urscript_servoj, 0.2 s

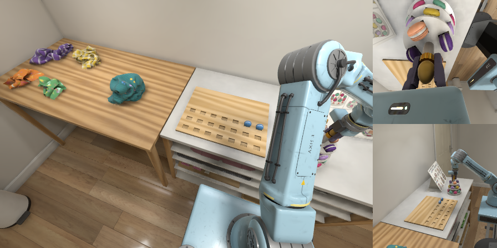R joints -17 50 -68 107 32 74 161, 493 -220 179, 0 -1 -100, -96 -27 0, 26. Torso joints 535. Base. Camera 8 209 712, 54 20 -82, 34 -94 0
servoj([-0.2912, 0.8663, -1.1920, 1.8635, 0.5592, 1.2861, 2.8079])
rq_move(162)
set_torso([0.535])
set_base([0.000, 0.000, 0.0000])

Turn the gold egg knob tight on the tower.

servoj([-0.2921, 0.8707, -1.1953, 1.8649, 0.5544, 1.2876, 2.8148])
rq_move(255)
set_base([0.000, 0.000, 0.0001])
